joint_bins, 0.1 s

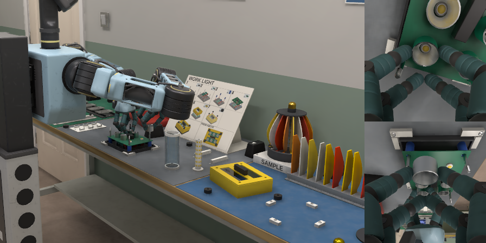R joints 70 55 -74 121 -88 70 63, 400 -79 114, 0 47 -88, -100 -1 0, 22, tips 19 -19 130, 19 20 131, -19 6 127, -19 -6 127. L joints 89 33 -102 112 -95 79 -81, 401 76 50, 0 0 -100, -94 -34 0, 27, tips 19 22 130, 19 -22 130, -19 -9 128, -19 7 127. Torso joints 654. Base. Camera -650 -1520 604, 63 74 -26, 77 -64 2

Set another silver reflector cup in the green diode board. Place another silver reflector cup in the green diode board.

128 128 128 128 128 128 128 17 128 128 128 128 128 128 128 128 128 128 128 128 129 128 129 129 130 129 128 85 128 128 128 128 127 128 128 124 129 128 133 129 128 128 128 128
